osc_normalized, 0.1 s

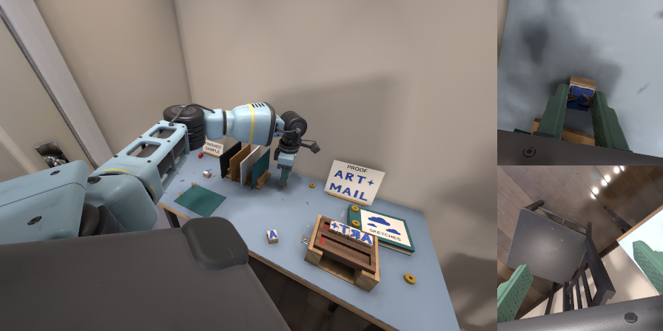R 388 -190 324, 0 0 -100, 0 100 0, 110. L 566 438 38, 1 0 -100, -80 -60 -1, 26. Base. Head 57 35. Camera 174 74 453, 44 69 -57, 84 -54 0

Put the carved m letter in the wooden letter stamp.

[0.000, 0.000, 0.000, 0.000, 0.000, 0.000, -1.00, -0.015, -0.069, 0.075, 0.003, 0.005, -0.014, 0.61, 0.000, 0.000, 0.000, 0.000, 0.000]
